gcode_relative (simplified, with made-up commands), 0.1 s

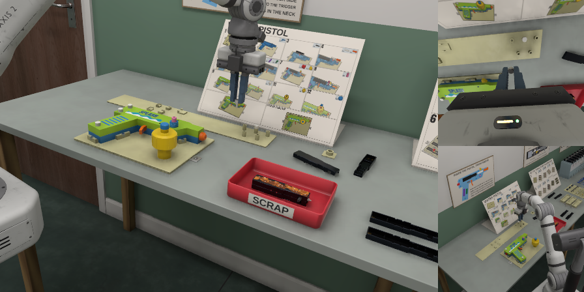R 633 -241 104, 0 0 -100, 12 -99 0, 12. Base. Camera -129 -692 397, 75 49 -44, 57 -82 8

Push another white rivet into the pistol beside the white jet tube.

G91 G1 X-16.1 Y17.8 Z0.1 A0.0 B0.0 C0.0 S0.0
